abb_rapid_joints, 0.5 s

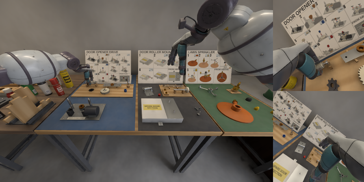R joints 112 52 -44 114 -116 103 -133, 731 -258 259, 0 0 -100, 100 0 0, 119, tips 21 -14 152, 30 130 154, 6 130 155. L joints 132 47 -101 76 73 -51 37, 982 331 54, 6 0 -100, -100 1 -6, 7, tips 21 -38 153, 24 -76 154, 9 -55 88. Torso joints 285. Base. Head -5 34. Camera 265 -7 430, 82 -7 -57, -8 -100 0
T_ROB_R: MoveAbsJ [112.2,51.9,-43.7,114.0,-115.6,103.2,-133.3], vmax, fine, tool0;
T_ROB_R: g_MoveTo 119.0;
T_ROB_R: Set_thumb [21.3,-13.6,151.9];
T_ROB_R: Set_index [29.9,129.6,153.6];
T_ROB_R: Set_middle [5.8,130.3,154.5];
T_ROB_L: MoveAbsJ [132.5,46.6,-100.8,76.2,72.5,-50.9,37.3], vmax, fine, tool0;
T_ROB_L: g_MoveTo 6.7;
T_ROB_L: Set_thumb [21.1,-38.0,152.7];
T_ROB_L: Set_index [23.7,-75.6,154.4];
T_ROB_L: Set_middle [8.6,-54.6,87.7];
Set_torso [285.1];
Set_base [0.0,0.0,0.0];
Set_head [-4.5,34.5];

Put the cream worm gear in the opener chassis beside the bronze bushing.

T_ROB_R: MoveAbsJ [111.9,52.0,-43.9,114.0,-115.8,102.9,-133.2], vmax, fine, tool0;
T_ROB_R: Set_thumb [21.2,-13.5,151.9];
T_ROB_L: MoveAbsJ [137.3,53.7,-100.0,89.7,70.9,-57.5,42.4], vmax, fine, tool0;
T_ROB_L: g_MoveTo 0.0;
T_ROB_L: Set_thumb [22.5,-53.3,148.5];
T_ROB_L: Set_index [25.7,-61.0,149.8];
T_ROB_L: Set_middle [8.7,-54.7,80.4];
Set_torso [287.6];
Set_base [0.0,0.1,0.0];
Set_head [-4.7,34.4];
